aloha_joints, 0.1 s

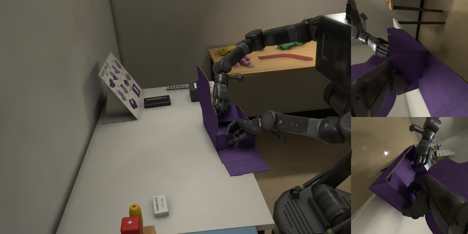R joints 74 42 -88 88 103 -41 -70, 525 -108 862, 36 8 -93, -10 99 4, 52, tips 15 14 124, 21 81 125, 4 80 126, -12 80 122, -28 82 109. L joints 56 50 -82 106 33 -22 -30, 512 115 837, 77 -1 -64, 2 100 1, 0, tips 15 -47 122, 20 -59 127, 5 -57 126, -12 -56 122, -27 -41 104. Torso joints 301. Base. Camera 726 1232 1546, 0 -89 -45, -99 5 -10
[0.972, 0.870, -1.432, 1.856, 0.569, -0.382, -0.519, 0.00, 0.015, -0.047, 0.122, 0.020, -0.059, 0.127, 0.005, -0.057, 0.126, -0.012, -0.056, 0.122, -0.027, -0.041, 0.104, 1.295, 0.741, -1.535, 1.542, 1.800, -0.722, -1.216, 0.54, 0.015, 0.014, 0.124, 0.021, 0.081, 0.125, 0.004, 0.080, 0.126, -0.012, 0.080, 0.122, -0.028, 0.082, 0.109, 0.301, 0.000, 0.000, 0.000]

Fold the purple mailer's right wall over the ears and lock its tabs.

[0.976, 0.865, -1.443, 1.854, 0.562, -0.396, -0.532, 0.00, 0.014, -0.070, 0.109, 0.020, -0.032, 0.116, 0.005, -0.041, 0.118, -0.012, -0.053, 0.121, -0.036, -0.048, 0.108, 1.388, 0.706, -1.672, 1.595, 1.564, -0.673, -0.965, 0.51, 0.015, 0.016, 0.124, 0.022, 0.078, 0.125, 0.004, 0.080, 0.126, -0.012, 0.080, 0.121, -0.028, 0.082, 0.109, 0.301, 0.000, 0.000, 0.000]
